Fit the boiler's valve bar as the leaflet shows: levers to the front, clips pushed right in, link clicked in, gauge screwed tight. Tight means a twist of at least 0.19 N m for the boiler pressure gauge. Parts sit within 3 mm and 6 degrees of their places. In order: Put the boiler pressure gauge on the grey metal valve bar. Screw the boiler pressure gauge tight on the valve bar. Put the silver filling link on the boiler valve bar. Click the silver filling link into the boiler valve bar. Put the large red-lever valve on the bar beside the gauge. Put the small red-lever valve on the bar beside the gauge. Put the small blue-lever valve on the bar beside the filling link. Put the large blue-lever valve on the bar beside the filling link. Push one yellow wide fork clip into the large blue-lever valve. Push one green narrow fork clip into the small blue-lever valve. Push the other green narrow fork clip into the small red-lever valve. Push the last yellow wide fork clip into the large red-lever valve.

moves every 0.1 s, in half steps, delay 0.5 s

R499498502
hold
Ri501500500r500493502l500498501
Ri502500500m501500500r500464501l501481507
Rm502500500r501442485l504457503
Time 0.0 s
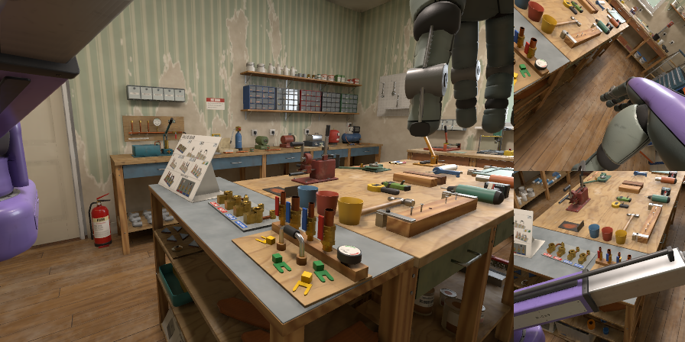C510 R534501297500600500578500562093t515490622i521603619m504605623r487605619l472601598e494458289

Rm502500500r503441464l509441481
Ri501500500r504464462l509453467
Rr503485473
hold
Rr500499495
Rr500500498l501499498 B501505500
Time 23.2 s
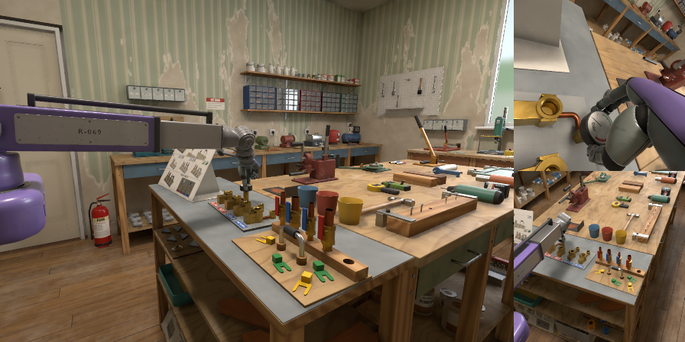C510 R489565506500600500515500599041t507518621i526572623m509576623r492529564l483531557e468513462

R501496496t498499500i500499500m501501500r499500500
Rt498499500i499499500m501501500r500500499
Ri499500500r500500499
Rt499499500m500501500
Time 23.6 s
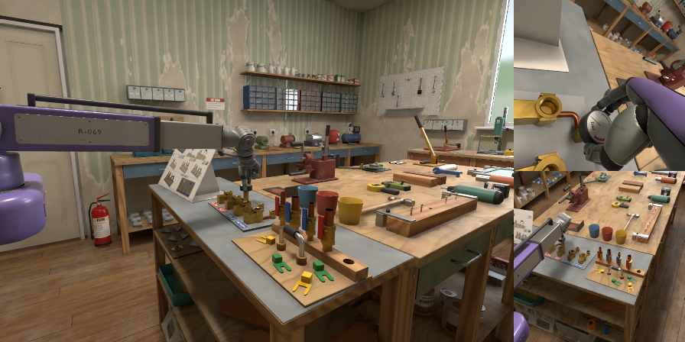C510 R489565506500600500515500599042t512518622i526574623m507576623r492529564l483531557e468513462

R500486494500502500500t500496500i499503500m500504500r500500501
R501466489t503494500i499507500m499508499r500500505l500500502
R506456461502508499500t506505500i498499500m498494499r499502513l499502514
R511462418506518498500t505505501i498500500m498494500
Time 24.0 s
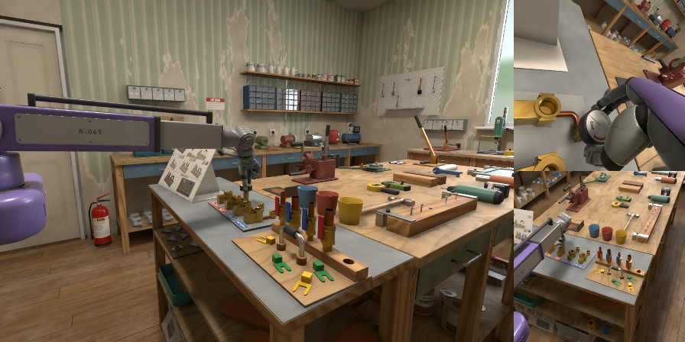C510 R489565505500600500516500599046t510516622i526576623m508578623r492529564l483531557e468513462

R515474386508524498500t503508500i499501500m499495500
R518478375508526498500t501501500m500496500
R520480373507528496500
R520480375507528496500t500499500i500501500
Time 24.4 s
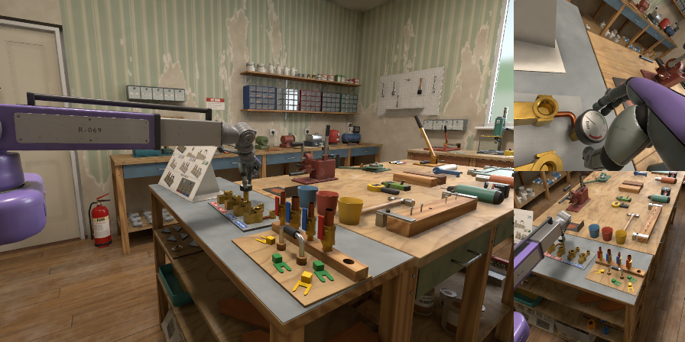C510 R490560502500600500519500598054t512513622i525581623m507582623r492529571l483531561e468509459

R520480373507528496500t500502500i500501500
R520480373505528497500t500503500i500501500
R520480373505528497500t500503499i500499500m500498499
R522480372505528495500t501517496i499491500m500491498r500500497l501499498
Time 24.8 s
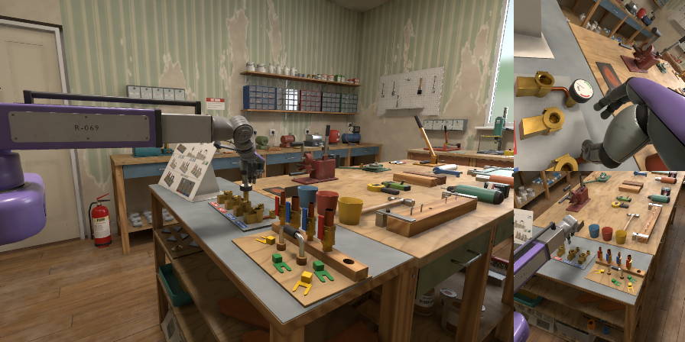C510 R494555478503600506537493593045t515518622i524581623m506574623r492531578l482533570e463506436

R522484372505528495500t500501500i500499500m500500501r500501500l501500501
R523488376505528495500i500498500m500503501
R528494374505530495500t499493502i500497500r500500501
R534506379505530495500t500508498i500492499m500496498r500499499l500500499
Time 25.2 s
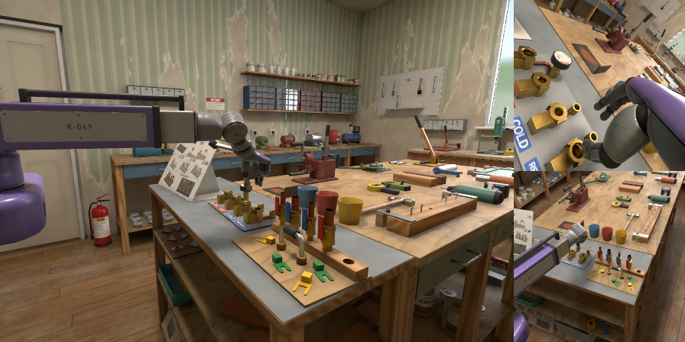C510 R499551452507599511555487583042t515521622i524582623m506573623r492531578l482533570e459505413

R543518383502530493500t500499500i500496500m500501500r500499499l500500501
R551528387502528493500m500501500l500500501
R549528404502526493500m500503501l500500501
R539524429500520494500
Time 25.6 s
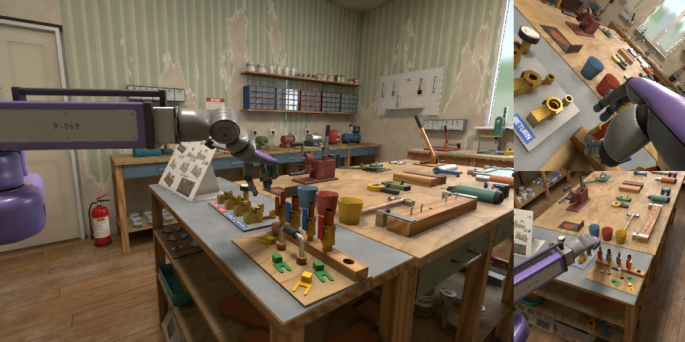C510 R504548425513598514570481569038t515523622i524577623m506573623r492532578l482532571e456504394

R524514458499512496500
R512508482
hold
hold
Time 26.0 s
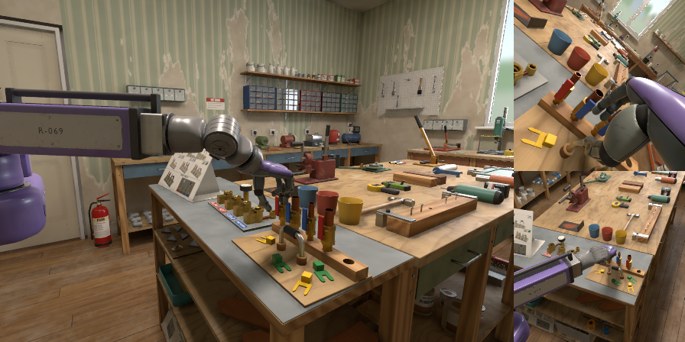C510 R515554401521597514582475551036t515522622i524573623m506573623r492531578l482532571e458510379

hold
hold
hold
R499500502
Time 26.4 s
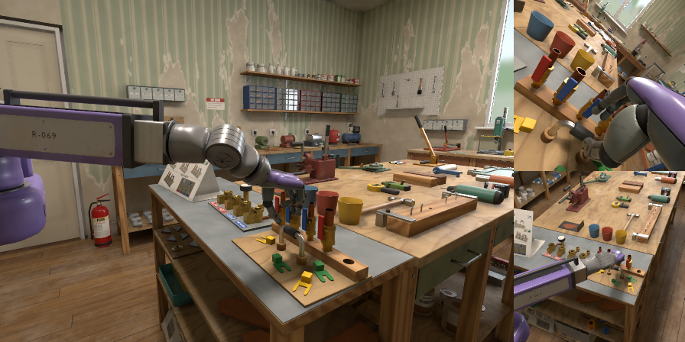C510 R518555397522597513584474549037t515522622i524573623m506573623r492531578l482532571e460512375

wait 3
R502508499
R506520500502500499500
R511534503
R511542503t500502500i500496500m500498500
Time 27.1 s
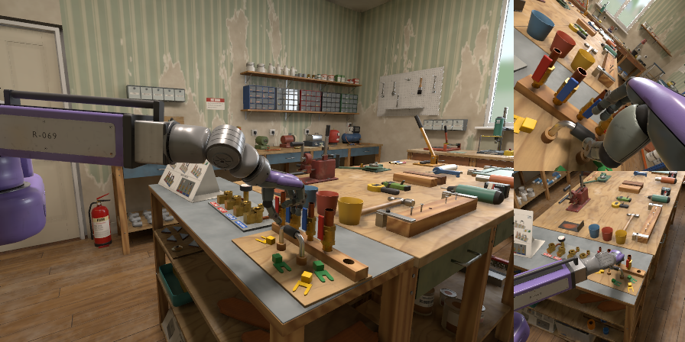C510 R518555397522597512584474549037t515522622i524573623m506573623r492531578l482532571e460512376

R507536504t500505500i500492500m500494500
R505524503t500509500m500491500
R502514501t500504500i500493499m500495500
R500506500t500504500m500495500
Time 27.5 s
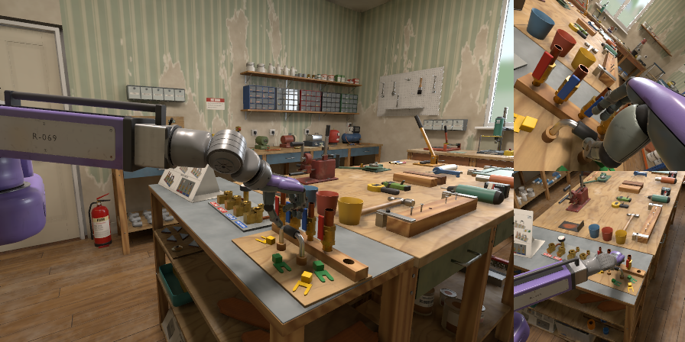C510 R519559398523597513584474548037t515522622i524573623m506573623r492531578l482532571e461516376

R500502500t500503500
Rt500504500i500501500
Rt500505498i500498499m500497498r500500499l501500499
Rt501512496i499493499m499493497r500499496l501499497
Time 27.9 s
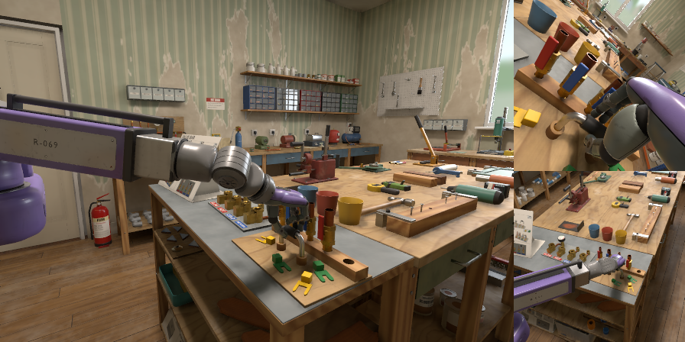C510 R520566398523597513584474548022t515529622i524565623m506565623r492531578l482532571e463521376

Rt502518493i498490498m499490496l502499496
Rr500499496l502499496
R498492501t502518493i499490497m500490496r500499496l502500496
R498484501r500499496l501500496
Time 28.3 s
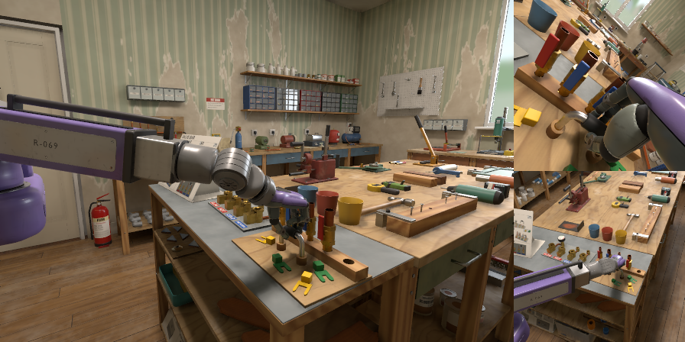C510 R520566398523597513584474548019t515530622i524564623m506564623r492531578l482532570e463521376

R500472500r500499496l501499496
R500466500r500499496l501499496
R498468501i498491498r500499496l501500497
R498478501r500499496
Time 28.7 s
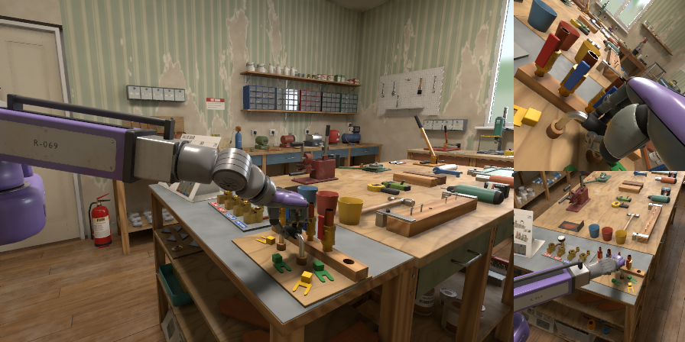C510 R520566398523597513584474548016t515531621i523562623m506562622r492530574l483531565e463521376

R499488498r500499496l500501498
hold
hold
Rr500501498l500500499
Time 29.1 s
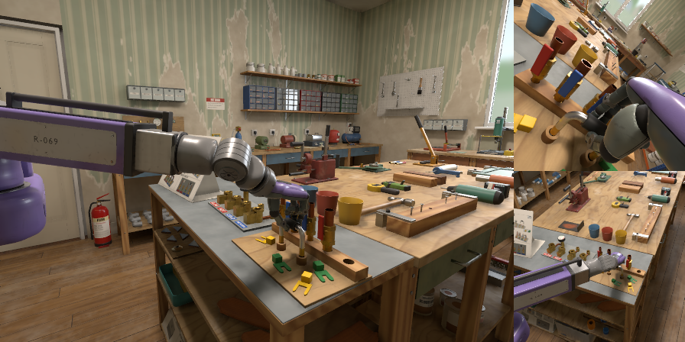C510 R520560399522597513584474548016t515531621i524562623m507562622r492529569l484530560e463516376

hold
R492488510
R482468526i499490497r499501498
R471444547
R462424568502502499500
R461416587
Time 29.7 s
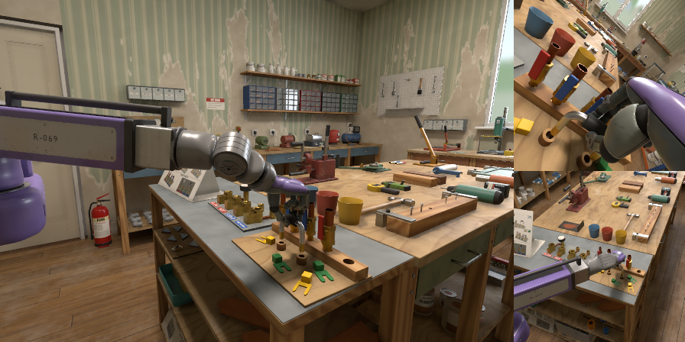C510 R520558398523597513584474548016t515531621i523562623m507562622r492528565l483531557e463515376

R468416598
R479424607
R487438615502500499500
R495458619
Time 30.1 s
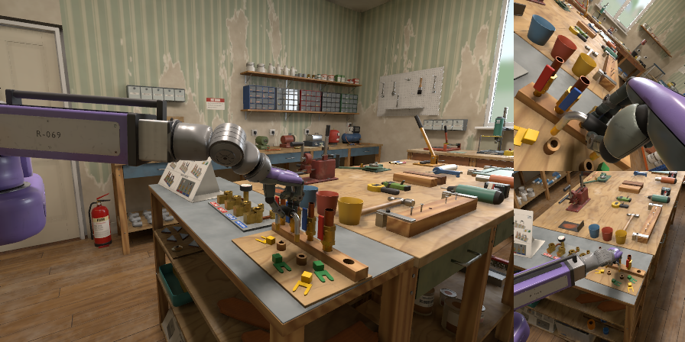C510 R516550405523597513584474548016t515531621i523562622m507562622r492529564l483531556e457506384

R500482622
R500516616
R499560604504500499500
R498588592
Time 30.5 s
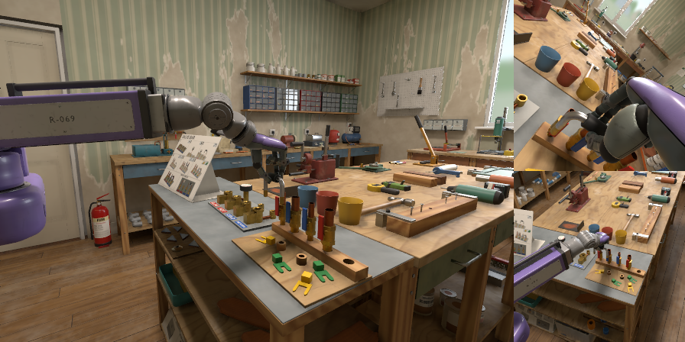C510 R510533430523596513584474547016t515531621i523562622m507562622r492529564l483531556e452494402

R497598583
R496588569
R495568549
R495542526
